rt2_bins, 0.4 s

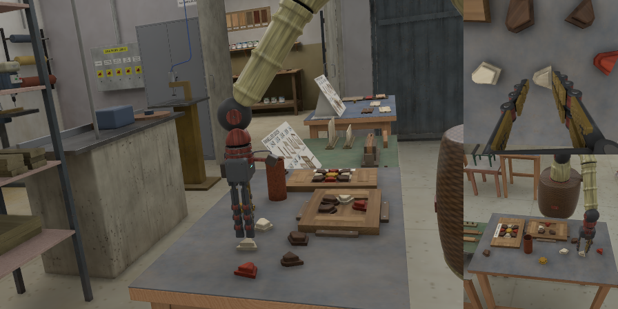R 621 254 59, 0 -1 -100, -18 98 -1, 43. Base. Camera 171 1156 469, 45 -86 -22, -89 -44 -11

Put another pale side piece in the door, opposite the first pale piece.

0 129 130 126 128 128 129 171 128 128 128
